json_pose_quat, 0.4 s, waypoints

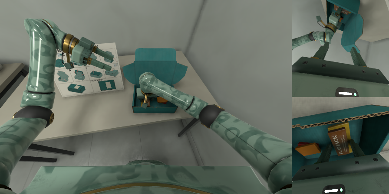R 502 -3 33, 23 4 -97, -8 100 2, 59. L 521 160 292, 6 -82 -57, 99 11 -5, 69. Base. Head 0 54. Camera 152 0 550, 58 0 -81, 0 -100 0
{"right": {"position": [0.502, -0.003, 0.033], "rotation": [0.114, -0.038, 0.993, 0.014], "gripper": 0.059}, "left": {"position": [0.521, 0.160, 0.292], "rotation": [0.331, 0.580, 0.669, -0.327], "gripper": 0.069}, "base": [0.000, 0.000, 0.000], "head": [-0.001, 0.951]}

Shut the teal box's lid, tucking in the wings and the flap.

{"right": {"position": [0.498, -0.021, 0.127], "rotation": [0.120, -0.071, 0.990, 0.019]}, "left": {"position": [0.586, 0.085, 0.316], "rotation": [0.343, 0.616, 0.619, -0.347], "gripper": 0.040}}
